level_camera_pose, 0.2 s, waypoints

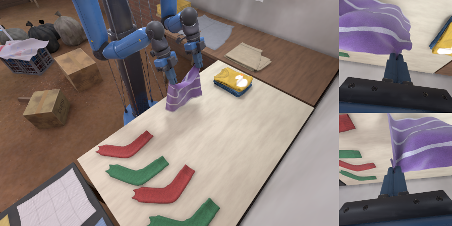R 7 525 605, 31 91 -27, 64 0 76, 4. L 141 525 725, 28 91 -29, 72 0 69, 4. Base. Camera 1566, -1 78 62, 100 2 0
R502631401531591473564500576004 L535631431528591471572500569004 B500500500

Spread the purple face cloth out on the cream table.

R495634406528593475564501576005 L529634436526593473572500569000
